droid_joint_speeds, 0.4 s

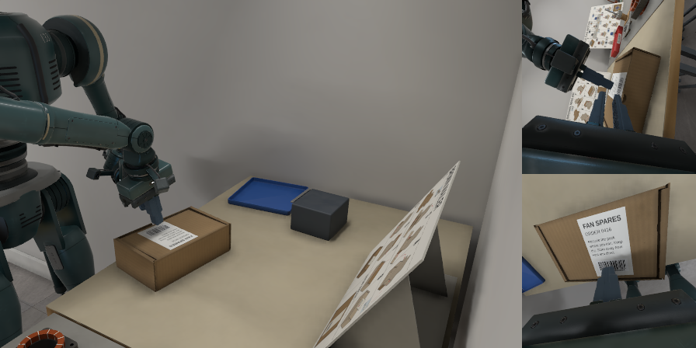R joints 89 19 -109 97 -91 57 -86, 426 15 951, 1 25 -97, -28 -93 -24, 0. L joints -17 36 -38 126 -50 -15 -22, 359 60 958, 81 -57 -13, -13 4 -99, 14. Torso joints 488. Base. Camera 967 -709 1408, -35 86 -37, 92 39 3

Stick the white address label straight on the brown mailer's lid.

[0.24, 0.17, 0.03, 0.23, 0.11, 0.25, 0.04, 0.53, -0.14, 0.07, 0.07, 0.12, -0.03, 0.01, 0.02, 0.46, 0.012, 0.000, 0.000, 0.000]
